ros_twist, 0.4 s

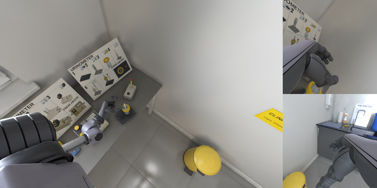R 250 -359 257, 54 1 -84, 32 -93 19, 96, tips 15 -12 123, 26 105 124, 5 106 125, -16 106 122, -40 102 103. L 301 366 215, 92 -38 -13, -39 -91 -10, 43, tips 15 -18 125, 23 -75 126, 5 -76 126, -11 -40 66, -27 -38 59. Base. Head 49 64. Camera 200 47 967, 29 34 -90, 76 -65 0

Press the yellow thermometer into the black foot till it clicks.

right_twist: {linear: {x: 0.000, y: 0.000, z: 0.000}, angular: {x: 0.00, y: 0.00, z: 0.00}}
right_gripper: {position: 0.096}
right_thumb: {thumb_x: 0.000, thumb_y: 0.000, thumb_z: 0.000}
right_index: {index_x: 0.000, index_y: 0.000, index_z: 0.000}
right_middle: {middle_x: 0.000, middle_y: 0.000, middle_z: 0.000}
right_ring: {ring_x: 0.000, ring_y: 0.000, ring_z: 0.000}
right_little: {little_x: 0.000, little_y: 0.000, little_z: 0.000}
left_twist: {linear: {x: 0.100, y: -0.019, z: 0.014}, angular: {x: 0.23, y: 0.32, z: -0.57}}
left_gripper: {position: 0.043}
left_thumb: {thumb_x: 0.000, thumb_y: 0.000, thumb_z: 0.000}
left_index: {index_x: 0.000, index_y: 0.000, index_z: 0.000}
left_middle: {middle_x: 0.000, middle_y: 0.000, middle_z: 0.000}
left_ring: {ring_x: 0.000, ring_y: 0.000, ring_z: 0.000}
left_little: {little_x: 0.000, little_y: 0.000, little_z: 0.000}
cmd_vel: {linear: {x: 0.000, y: 0.000}, angular: {z: 0.000}}
head: {pan: 0.00, tilt: 0.00}
